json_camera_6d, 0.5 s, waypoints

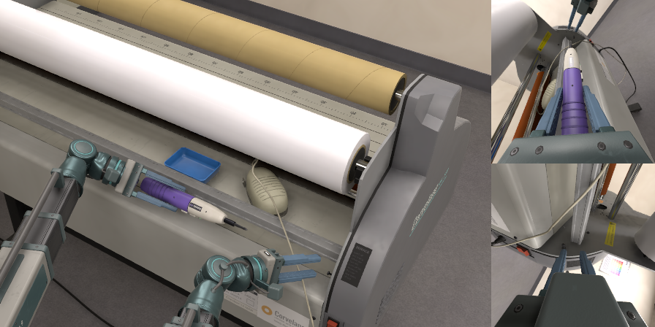R 139 216 1388, 83 0 56, 22 -91 -34, 26. L -161 81 1541, 91 40 10, -39 92 -7, 39. Camera 1145, 3 -77 -64
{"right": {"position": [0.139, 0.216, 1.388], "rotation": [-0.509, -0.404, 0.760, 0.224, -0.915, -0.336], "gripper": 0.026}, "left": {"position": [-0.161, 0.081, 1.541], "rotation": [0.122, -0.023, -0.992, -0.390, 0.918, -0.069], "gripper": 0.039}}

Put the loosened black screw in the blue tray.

{"right": {"position": [0.138, 0.234, 1.404], "rotation": [-0.509, -0.404, 0.760, 0.223, -0.915, -0.337], "gripper": 0.026}, "left": {"position": [-0.162, 0.099, 1.556], "rotation": [0.119, -0.026, -0.993, -0.387, 0.919, -0.070], "gripper": 0.000}}
